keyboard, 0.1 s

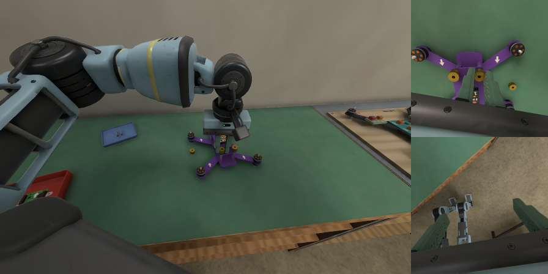R 395 181 22, 0 100 0, 95 0 -33, 110. L 50 308 274, 0 100 -1, -100 0 2, 17. Base. Head 19 44. Camera 386, 0 69 72, 100 0 0

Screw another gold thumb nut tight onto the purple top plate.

L> e12 x4
